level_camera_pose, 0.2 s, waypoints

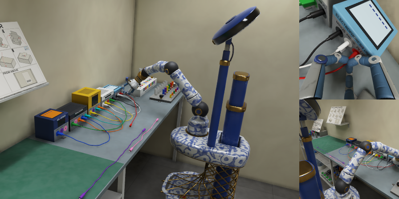R -149 729 2167, -66 75 -6, -9 0 100, 1, tips 0 -10 133, 2 2 127, -10 6 133. Base. Camera 1573, 3 33 94, 100 -8 0
R463682792434575494491500600001t500500500i500500500m500500500 B500500500

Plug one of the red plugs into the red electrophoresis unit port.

R460682793434575494491500600018t500523480i482489480m528483469
